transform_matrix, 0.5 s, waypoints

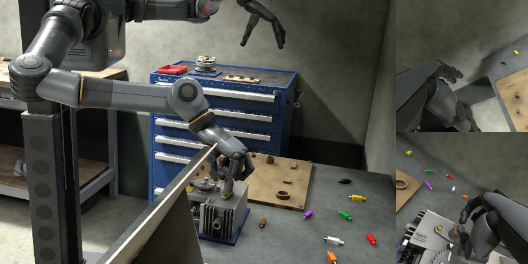R 532 -511 105, 5 0 -100, 92 -38 4, 5, tips 11 31 107, 25 61 109, 6 44 64, -13 42 57. L 606 -13 362, 0 0 -100, -100 0 0, 96, tips 17 13 122, 29 -106 123, 6 -107 125, -18 -107 121. Base. Camera 524 -1417 522, -7 95 -32, 99 9 4
right matrix: 0.377 0.925 0.047 0.532 0.926 -0.378 0.005 -0.511 0.022 0.042 -0.999 0.105; gripper: 0.005; thumb: 0.011 0.031 0.107; index: 0.025 0.061 0.109; middle: 0.006 0.044 0.064; ring: -0.013 0.042 0.057
left matrix: 0.000 -1.000 -0.001 0.606 -1.000 0.000 0.001 -0.013 -0.001 0.001 -1.000 0.362; gripper: 0.096; thumb: 0.017 0.013 0.122; index: 0.029 -0.106 0.123; middle: 0.006 -0.107 0.125; ring: -0.018 -0.107 0.121
base: 0.000 0.000 0.000

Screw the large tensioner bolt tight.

right matrix: -0.308 0.951 0.029 0.533 0.951 0.307 0.028 -0.510 0.018 0.037 -0.999 0.105; gripper: 0.007; thumb: 0.016 0.030 0.107; index: 0.025 0.062 0.109; middle: 0.006 0.043 0.074; ring: -0.013 0.040 0.066
left matrix: 0.000 -1.000 -0.001 0.606 -1.000 0.000 0.000 -0.012 0.000 0.001 -1.000 0.362
